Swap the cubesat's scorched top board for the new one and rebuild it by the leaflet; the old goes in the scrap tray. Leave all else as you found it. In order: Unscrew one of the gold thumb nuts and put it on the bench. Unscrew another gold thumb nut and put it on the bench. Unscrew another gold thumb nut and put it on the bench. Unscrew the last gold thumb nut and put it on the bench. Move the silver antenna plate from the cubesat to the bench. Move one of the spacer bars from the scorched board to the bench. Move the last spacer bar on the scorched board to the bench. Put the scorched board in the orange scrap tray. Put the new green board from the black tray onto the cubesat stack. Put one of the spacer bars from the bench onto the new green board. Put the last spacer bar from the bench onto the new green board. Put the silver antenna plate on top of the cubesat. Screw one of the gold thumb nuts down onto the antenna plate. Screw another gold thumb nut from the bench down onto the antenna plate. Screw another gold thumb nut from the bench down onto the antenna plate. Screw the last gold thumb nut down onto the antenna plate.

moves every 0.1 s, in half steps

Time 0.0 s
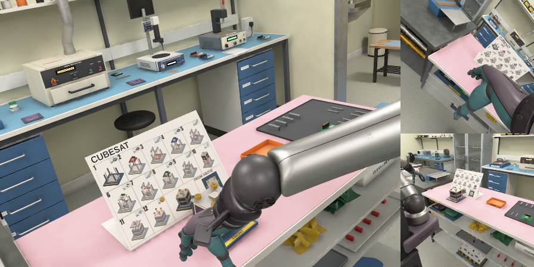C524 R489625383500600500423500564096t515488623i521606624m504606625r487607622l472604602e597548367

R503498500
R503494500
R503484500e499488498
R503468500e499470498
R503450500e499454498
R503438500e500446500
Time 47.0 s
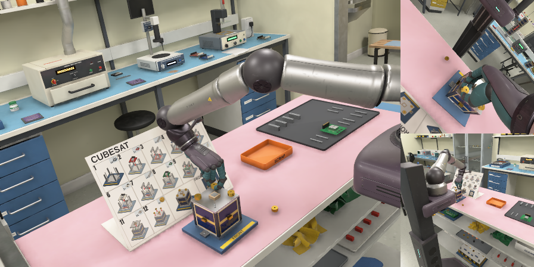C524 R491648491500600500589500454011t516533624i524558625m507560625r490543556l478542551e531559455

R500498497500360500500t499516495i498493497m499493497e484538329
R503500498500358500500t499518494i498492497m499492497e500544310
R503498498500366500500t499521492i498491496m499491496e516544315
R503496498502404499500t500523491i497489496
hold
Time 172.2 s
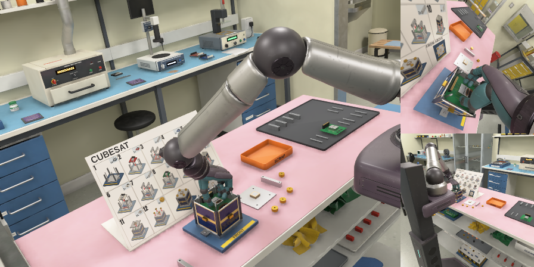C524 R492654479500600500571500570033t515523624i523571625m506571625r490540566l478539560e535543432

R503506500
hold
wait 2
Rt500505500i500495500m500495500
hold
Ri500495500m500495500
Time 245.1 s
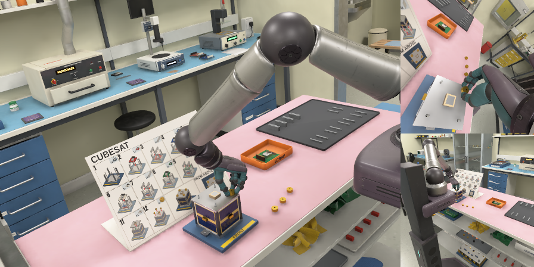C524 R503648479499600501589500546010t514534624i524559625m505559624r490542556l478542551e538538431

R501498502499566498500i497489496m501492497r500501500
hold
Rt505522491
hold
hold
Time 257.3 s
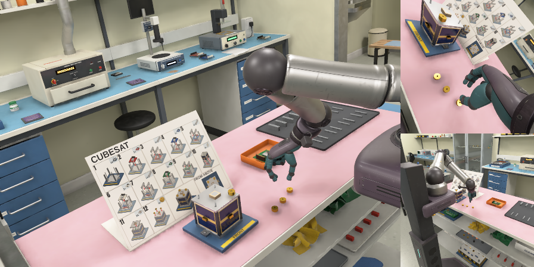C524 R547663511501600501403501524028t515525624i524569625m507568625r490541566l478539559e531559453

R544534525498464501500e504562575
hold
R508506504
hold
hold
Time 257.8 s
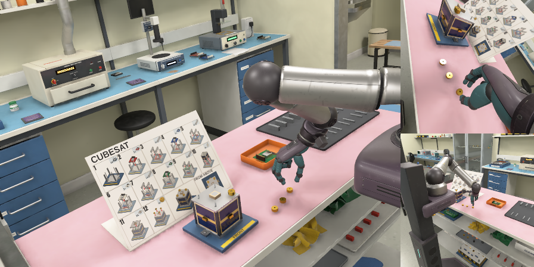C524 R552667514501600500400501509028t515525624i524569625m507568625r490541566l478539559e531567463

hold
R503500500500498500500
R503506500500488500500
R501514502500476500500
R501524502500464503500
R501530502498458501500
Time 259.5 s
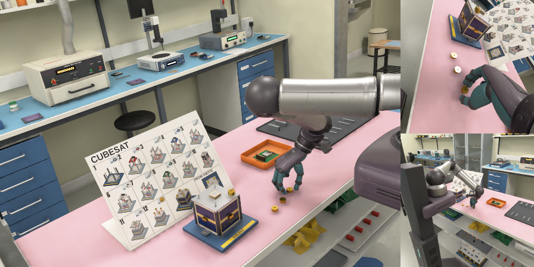C524 R552676515500600500401500483028t515525624i524568625m507568625r490541566l478539559e532577467

R503500500500498500500
Rt500505500i500496500m500495500
Rt500504500i500496500m500495500
Rt500504500i500496500m500495500
Rt500504500i500496500m500495500
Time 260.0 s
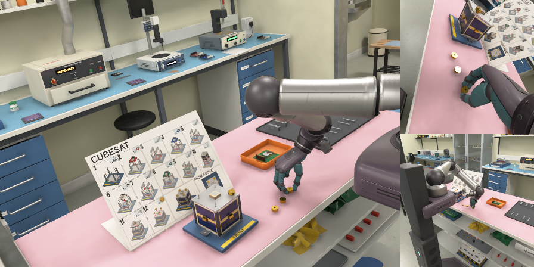C524 R552676515500600500402500482016t515531625i524562625m507561626r490541566l478539559e532577468

Rt500499500i500496500m500500499
R503498500t500505498i500498499m500497498
R503490500t501515495i499495498m499493496r500500498l500500498
R503480500t502520494i499494498m499491497r500500497l501500497
R502472499500490500500t502517495
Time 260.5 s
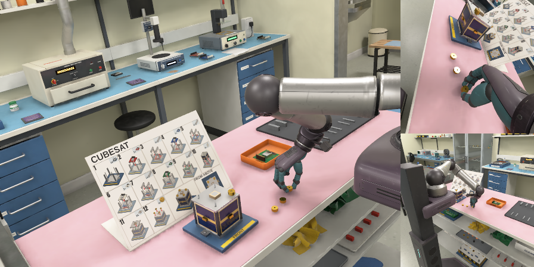C524 R552674515500600500402500482012t515534624i524562625m506560625r490541564l479539557e532576467

R502474499500474500500i498492497r500500497l501501497
R502480499500442500500i498491497r500500497e501516504
R503488500500412500500l500500498e499538508
R503494500498390501500t502515495i498491497m500492496r500500497l500500498
R503498500498378501500t502518494i498490497m500491496l500500498
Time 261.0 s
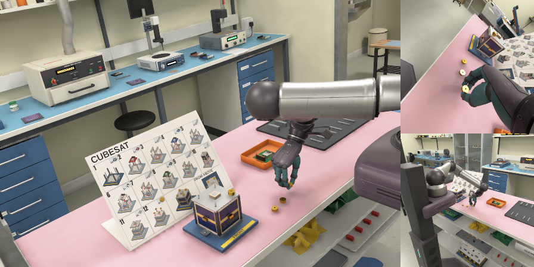C524 R552671515500600500425501433011t515534624i524562625m506559625r490541560l479540554e532580468

R503500500498374501500t502520492i498488496m500490495r500501497l500501498
R503500500500372500500t502521491m500489495l500501498
R501498502500374500500r500501498
R499496498500374500500t502521492e493452488
R487486492499378498500
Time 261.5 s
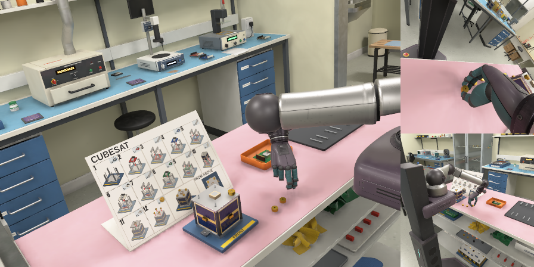C524 R552671515500600500510500401011t515534623i524561625m506559625r490542557l478541552e531586464

R466468485500384500500r499501499l500501499
R440444470500394500500
R416422458500404500500
R403408450500410500500
R399406448500414500500
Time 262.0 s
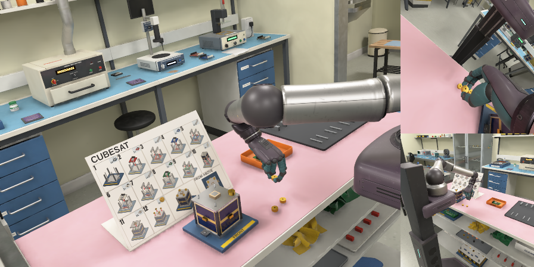C524 R536657508500600500576500435011t515534624i524561625m506559625r490542556l478542551e528574445

R399406448500414500500
R396412448500414500500
R391430444502414499500e513480410
R383452440502414499500t502518493m499491496r500501500e514494419
R375474436500414500500t501516495i498490496m499492497e513510430
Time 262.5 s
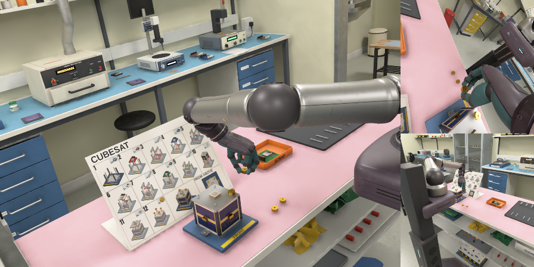C524 R512642496500600500600500494011t515534624i524561625m506559625r490543556l478542551e530567424

R371486434500414500500t501514496i498491497m500493498e512520439
R370494433500414500500e510526447
R372498433500416500500t502515495e510524457
R387500442501426502500t502518494i498491497m500492496e506522471
R408506454500440503500t503520492i498489496m499491495
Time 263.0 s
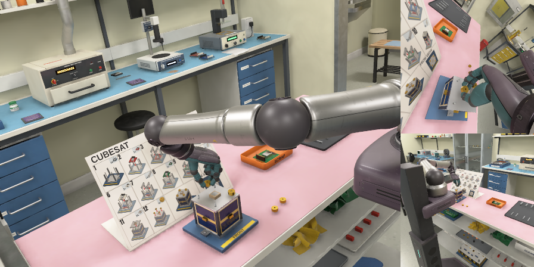C524 R485641482501600500585499552011t515534624i524561625m507559625r490543556l478542551e532572414

R444512472500462503500t503522492i498488496m499490495
R474516485500480503500
R494512495t502518493i497490496m500492496
R502506499t502514495i498491497m500494497
Ri498491497
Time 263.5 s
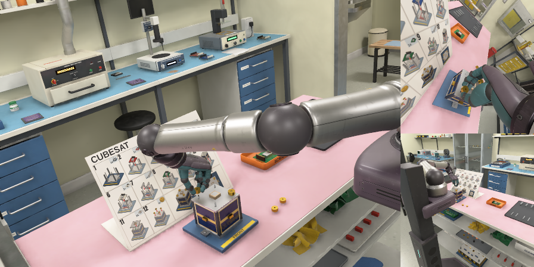C524 R479644480500600500578500563011t515534624i524561625m506559625r490543556l478542551e532574412

hold
hold
R504502499
R503504498
R503508498
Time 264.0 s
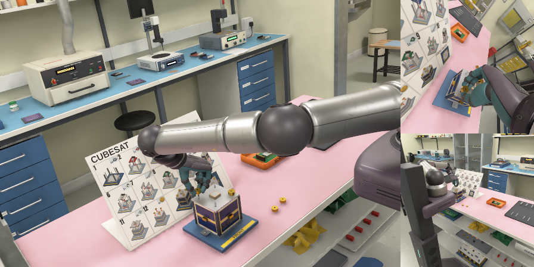C524 R479645479500600500578500563011t515534624i524561625m506559625r490543556l478542551e532574412

R503506498
R504506499
R504506499
R503504500
hold
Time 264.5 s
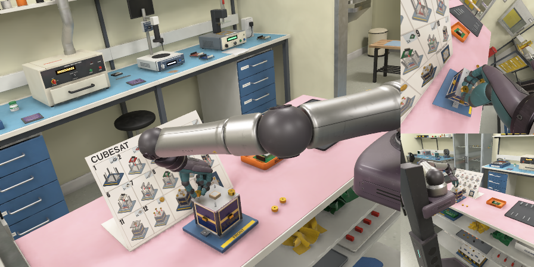C524 R479646479500600500578500563011t515534624i524561625m506559625r490543556l478542551e532575412

hold
hold
hold
Re497484510
Re496466518
R503498500500500500500e498452524
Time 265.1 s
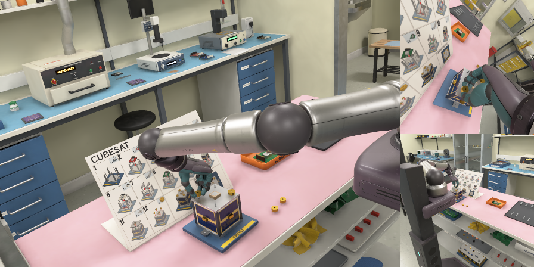C524 R479646479500600500578500563011t515534624i524561625m506559625r490543556l478542551e532573413

Re498454527
Re499456528
Re497460532
R503500498
R504504499
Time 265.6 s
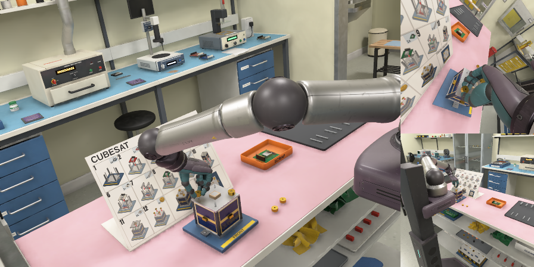C524 R479647479500600500578500563011t515534624i524561625m506559625r490543556l478542551e532563419

R503508498
R503510500
R503506500500506500500
R503502500500514500500i497490496m500494498
R503500500500528500500t502516495
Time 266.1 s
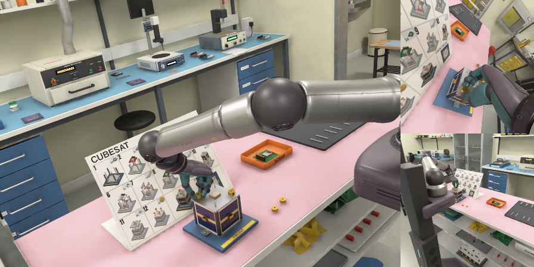C524 R480648479500600500580500560011t514534624i524561625m506559625r490543556l478542551e531564420

R503500500500542500500t502515495
R502500499500566500500t503516495
R500500500498588501500t503518494i499489496m500492497
R501500502498614501500t503521492i498487495m500491496
R501500502498632501500t503521492
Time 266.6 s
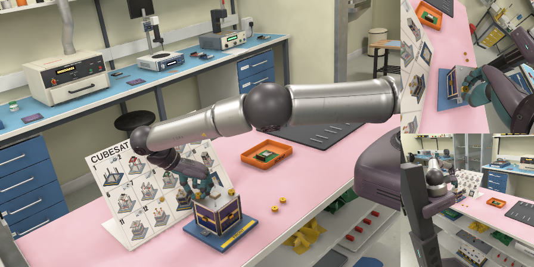C524 R479648479500600501599500513011t514534624i524561625m506559625r490543556l478542551e528571435

R502500503498644501500m500490496
R502500503498648501500
R504500502498650501500e510460570
R504500502498650501500
R504500502498650501500
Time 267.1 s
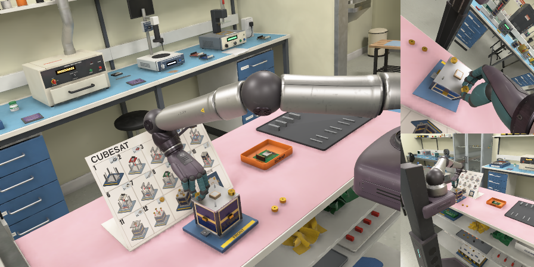C524 R479648480500600501559501419011t514534624i523561625m506559625r490543556l478542551e529568454

R504500502498650501500
R504500502498650501500
R506500501498650501500
R506500501500650500500
R504500499500650500500
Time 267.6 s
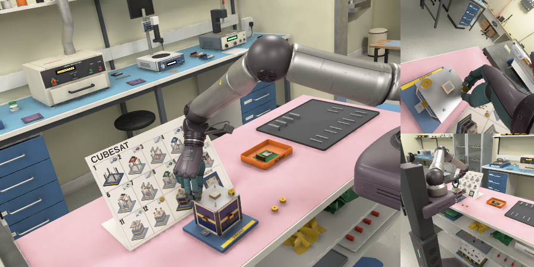C524 R480648480500600499453500412011t515534624i523561625m506559625r490543556l478542551e534548449

R504500499500648500500
R504500499503648500500e532438409
R506500498503648500500
R506500498502644499500t503522492m500493497e532464396
R506500498502624499500
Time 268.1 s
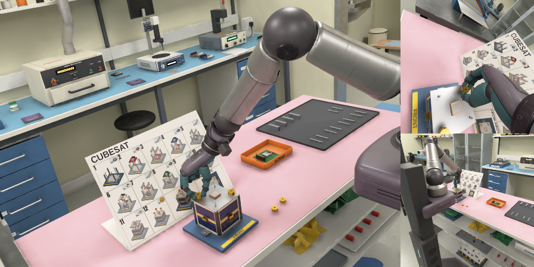C524 R480648480500600499400500503011t514533624i523560624m506558625r490543556l478542551e541534431

R506500498503598500500
R506500498503576500500
R506502498502564499500
R502500499500560500500i498486495m499491496e520456580
R500500500501562502500e517464592
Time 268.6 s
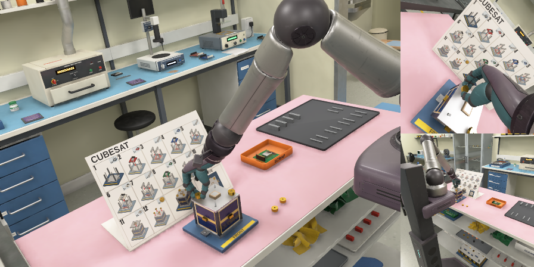C524 R480648480500600499420500561011t515534624i523561625m506559625r490543556l478542551e546527430

R502498499503568500500
R502498499502572499500
R502500499500572497500
R502500499499572498500t502518494i498487495m500492497
R502500499499572498500t502516495i498488496m500493498r500500499
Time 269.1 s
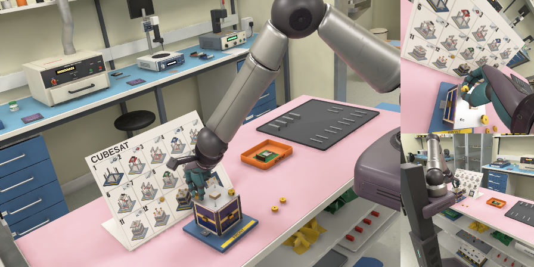C524 R480648479500600500462500592011t515534624i524561625m506559625r490543556l478542551e546527439

R502500499500574500500t502517494m500493497
R502500499500586500500t503520492i497487495m500492496
R500500500500608500500t503522492
R500500500500618500500
R502500499499608498500e457576522
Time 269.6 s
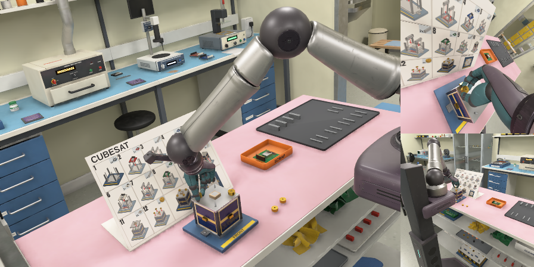C524 R480648479499600500530500595011t514534624i524560625m506559625r490543556l478542551e539537439

R502500499499590498500
R502500499500578500500
R500500500500586500500
R500500500500608500500
R501500502500608500500
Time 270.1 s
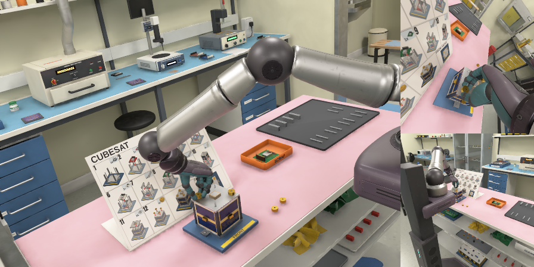C524 R480648479500600500584500554011t514534624i524560625m506559625r490543556l478542551e532552446

R501500502500574500500
hold
hold
hold
hold
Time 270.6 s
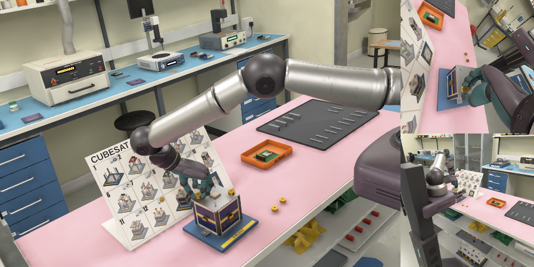C524 R479648479500600500597500524011t514534624i524560625m506559625r490543556l478542551e531559451

R503500500500498500500t502512496i498493497m500495498
R503500500500496500500t500501500i500499500m500499500
R503500500500490500500t500498500i500502500m500502500
R502498499500484500500t500496500i500504500m500504500
R502500499500470500500t500493500i500507500m500508500r500499502l500499501
R502498499501452502500t501493500i500508500m500508500r500499504l500498504
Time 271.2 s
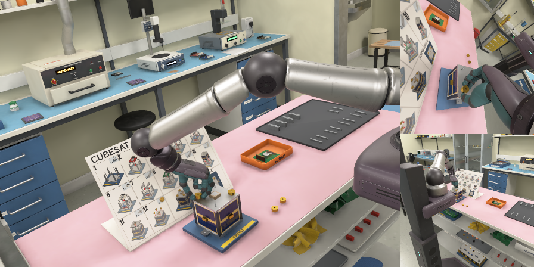C524 R479649479501600500594499533019t514529624i524565625m506563625r490543556l478542551e531558449

R504496499501418502500t501496500i500505500m500508500r500498507l501497504e518434464
R506498501501386502500i500500501m501507501l501498505
R504496499500362500500m501503501r500499503l501500503
R504496499500354500500m500499500r500500502l500500503
R504496499500352500500i500499500m500497500r500500502l500500503
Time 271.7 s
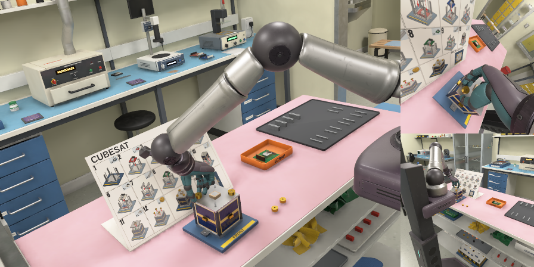C524 R479649480500600500542500591029t515525624i524568626m507570625r490541563l479540557e537540441

R506496498500352500500r500500502l500500502
R505496496500352500500r500500502l500500502e549428496
R505496496501356502500
R505498496501374502500r500500501l501500501
R509500496500396500500
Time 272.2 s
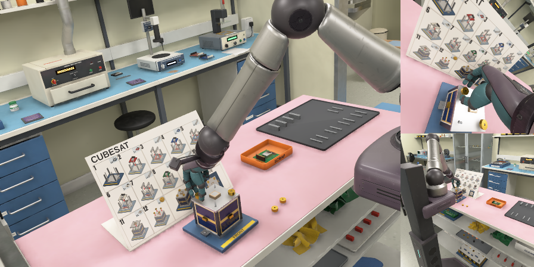C524 R479648480500600501441499581027t515525624i524567626m507568625r490541565l478539560e546526438

R509500496499412498500e490524423
R508500497499410498500e480540433
R503496500498390501500e476536488
R501496502500370503500
R504496505500358503500
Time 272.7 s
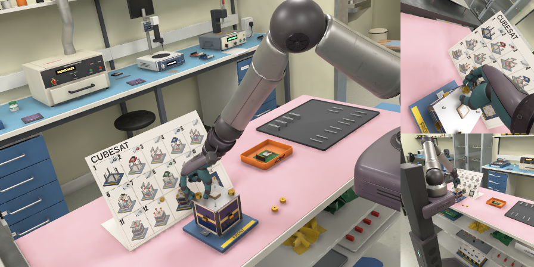C524 R480649479501600500402501517027t515526624i524568626m507568625r490541566l479539560e543531431

R504496505498354501500
R504496505498354501500e466556591
R502496503497354500500
R505498504497354500500
R504498505499354498500
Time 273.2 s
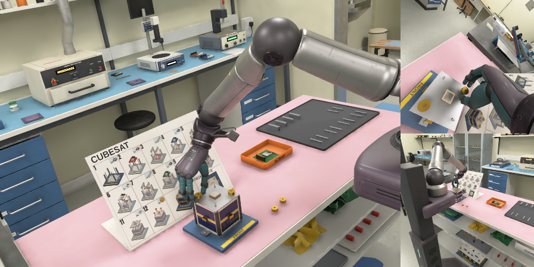C524 R480648479500600501439501421027t515526624i524568626m507568625r490541566l479539560e536542448

R504498505499352498500
R502498503500352500500
R501498502497352500500
R501498502499354498500
R501498502499354498500
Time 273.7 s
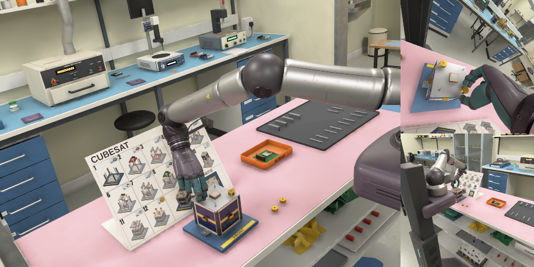C524 R480648480500600500543500410027t515526624i524568626m507568625r490541566l479539560e531562456

R502500499500354500500
R500500497500354500500
R500498497500354500500
R502498496500354500500e496500368
R502498496500352500500e507494332
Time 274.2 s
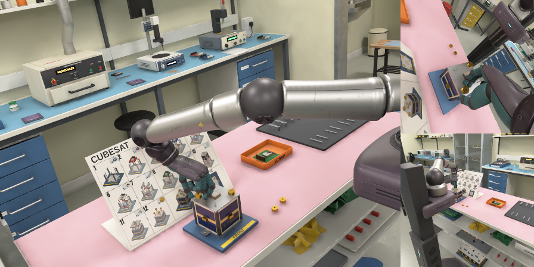C524 R480648480500600499600500495027t515526624i524567625m507568625r490541566l479539560e528571442

R503498498502352499500e524512305
R503494500503370500500e534516325
R504494505503414500500m500504502
Rm500504501
Rm500501500
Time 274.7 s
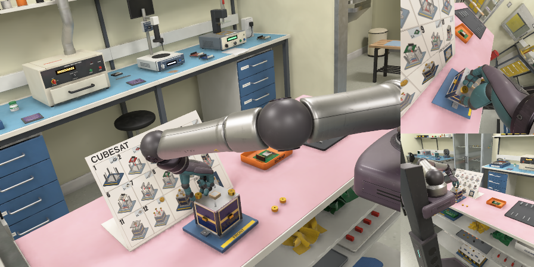C524 R480648479500600499573500569027t515526624i524567626m506568626r490541566l479539560e533571412

hold
hold
hold
hold
hold
Re499486508
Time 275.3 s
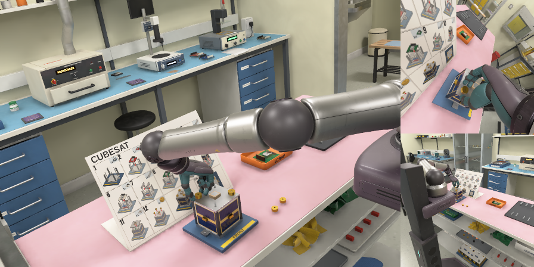C524 R480648479500600500572500569027t515526624i524567626m506568625r490541566l479539560e533572411

Re498472517
R503498500e496462525
Rt500502500i500497500m500498500e499458528
Rt500505500i500495500m500495500e498466527
Ri500494500m500495500
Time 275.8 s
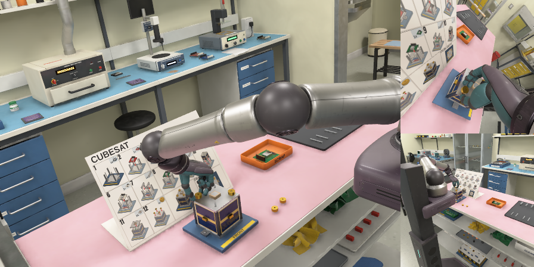C524 R480648479500600500572500569024t515527624i524565626m506567625r490541566l479539560e533564416

R502498499500502500500t500504500i500494500m500495500e498488517
Rt500504500i500494500m500495500e499496508
R503498500500504500500i500499500m500495500
R504498499501506502500t500499500m500495500
R504500499501514502500t501506498i499494498m500497498l500500499
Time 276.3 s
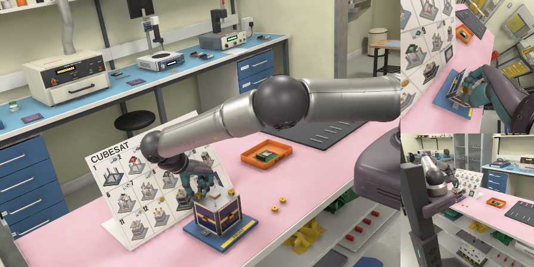C524 R480648479500600500574500568015t515531625i524562626m506561626r490541566l479539560e532562418

R502500499500524500500t502515496i498489497m499494497r500500497l500500497
R502498499500544500500t502518494i498489496m499493496
R503498500500566500500r500500497
R503498500498594501500i498489496m500492496r500500497l501501498
R503498500498618501500l501501498
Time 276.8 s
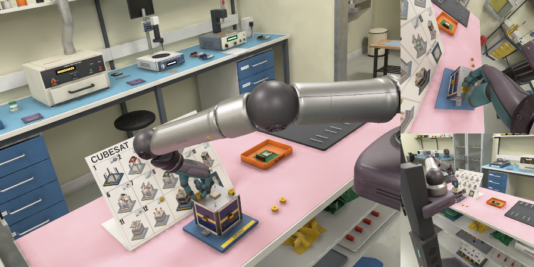C524 R479648479500600501593500536012t514533624i524560626m506560625r490540562l479540557e529568428

R504498502498634501500t503518494i498487496m500491496r500500497l501501498
R504498502498642501500t503521493i497486496m499490496r500500497l500500498
R504498502497644500500t504522492i497485495m499489495l500500498
R504498502497644500500r500501497l500500498
R504498502497644500500l500501498
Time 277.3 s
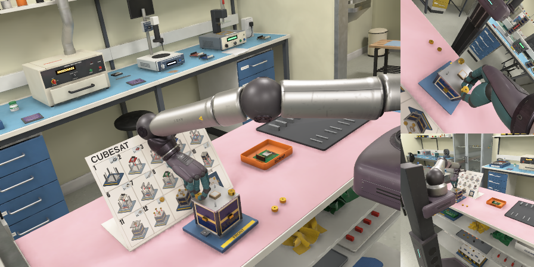C524 R480648480500600501580500439011t514533624i525559626m505559625r490541558l479540553e528572452

R504498502498644501500m500490496e516424521
R504498499500644503500
R504498499500644503500r499501499l500501499
R504498499500644500500
R504498499500644500500
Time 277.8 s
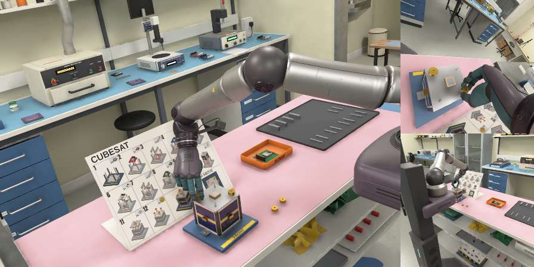C524 R480648480500600500485500401010t516533624i525559626m505559625r490542556l478542551e532554452

R504498499500644500500
R504498499501642502500
R504498499501642502500
R504498499501642502500e533444410
R506498498500642500500t501523491m500492496r500501499
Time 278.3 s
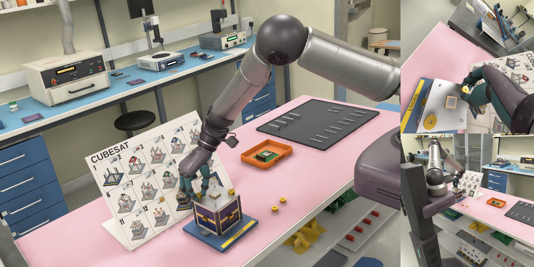C524 R480648480500600499406500465010t516533624i525558626m505558625r490542556l478542551e538537438

R506498498502642499500
R506498498502626499500
R503498498503602500500e524476452
R504498499503576500500
R504500499503556500500
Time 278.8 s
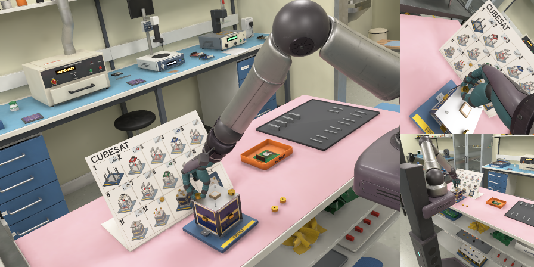C524 R480648479500600499413501550010t515534623i525559626m505560625r490543556l478542551e544531425

R503498500503544500500
R500496500503542500500
R500496500502552499500
R503496500502560499500
R503498500499568498500
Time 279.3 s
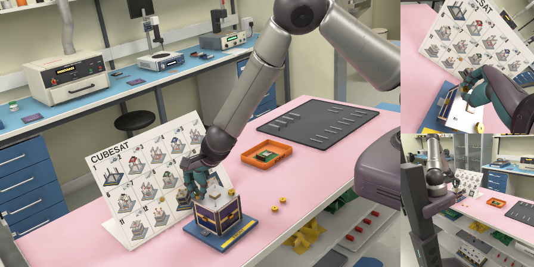C524 R480648479500600500438500579010t515534624i525559626m505559625r490543556l478542551e547525440

R502498499500570500500
R503498500500570500500
R503498500500570500500t503521492i496485494m500490495
R503498500499570498500
R503498500499578498500e472542509
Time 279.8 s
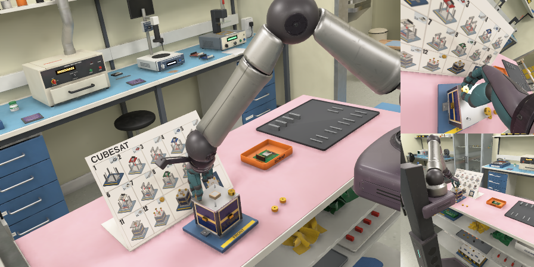C524 R480648479499600500486500599010t515534624i525559626m506559625r490543556l478542551e544529440

R501498502500600500500
R503498500500614500500
R503498500500608500500
R503498500499590498500
R503498500499578498500
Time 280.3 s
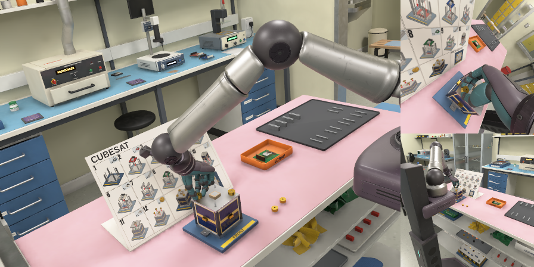C524 R480648479499600500557500582010t516533624i525559626m506559625r490543556l478542551e536542443

R503498500500580500500
R503498500500600500500e473582550
R503498500500606500500
R503498500499578498500
hold
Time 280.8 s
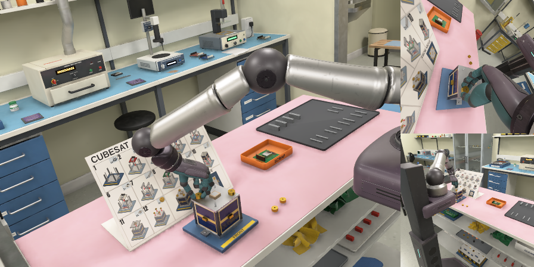C524 R479648480500600500596500529010t515533624i525559626m506559625r490543556l478542551e531557452

R504496499500512500500
hold
hold
R503498500498498501500t501520493i497487495m500492497
R503498500500494500500t500509497i498494498m500496498
